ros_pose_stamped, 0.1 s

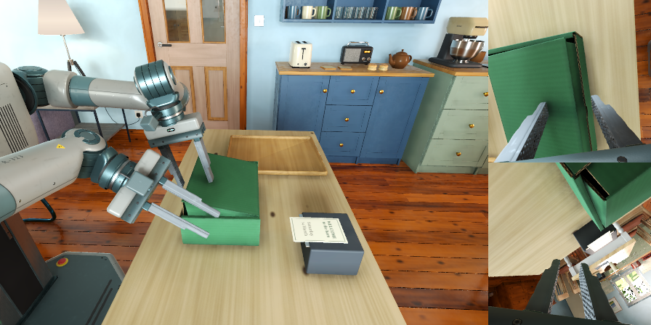R 700 -213 144, 86 -8 -51, 41 71 58, 32. L 635 -25 117, 25 0 -97, -97 -1 -25, 70. Base. Camera 784 -593 497, -3 87 -50, 100 4 1
right_pose: {position: {x: 0.7004, y: -0.2130, z: 0.1437}, orientation: {x: 0.351, y: 0.795, z: 0.154, w: 0.471}}
right_gripper: {position: 0.0316}
left_pose: {position: {x: 0.6353, y: -0.0255, z: 0.1168}, orientation: {x: -0.704, y: 0.700, z: -0.088, w: 0.088}}
left_gripper: {position: 0.0696}
base: {forward: 0.0000, left: 0.0000, turn_left: 0.000}

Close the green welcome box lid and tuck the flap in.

right_pose: {position: {x: 0.7005, y: -0.2130, z: 0.1433}, orientation: {x: 0.351, y: 0.795, z: 0.154, w: 0.470}}
left_pose: {position: {x: 0.6333, y: -0.0250, z: 0.0989}, orientation: {x: -0.708, y: 0.704, z: -0.038, w: 0.038}}
left_gripper: {position: 0.0695}
